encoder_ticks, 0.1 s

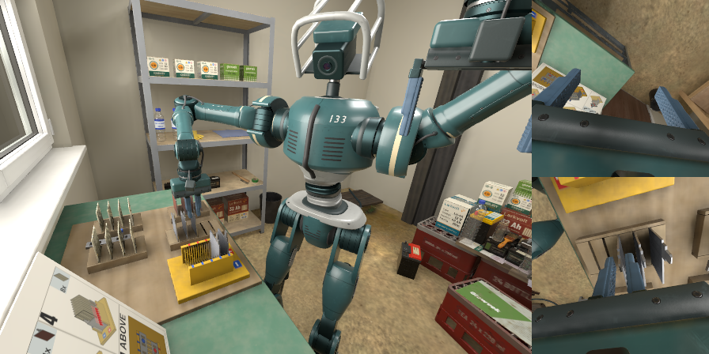R joints 106 69 -121 126 -93 74 -11, 345 -282 958, -3 1 -100, 92 -39 -3, 15. L joints -12 134 37 96 136 -101 30, 372 309 1306, 0 0 -100, 0 100 0, 110. Torso joints 452. Base. Camera 755 288 1350, -76 -54 -36, -59 80 5
3254,2832,669,3485,984,2891,1927,15,1914,3576,2466,3139,3595,903,2388,110,452,0,0,2048

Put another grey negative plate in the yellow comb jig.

3254,2832,669,3485,985,2892,1927,0,1914,3577,2466,3139,3595,903,2389,110,452,0,0,2048
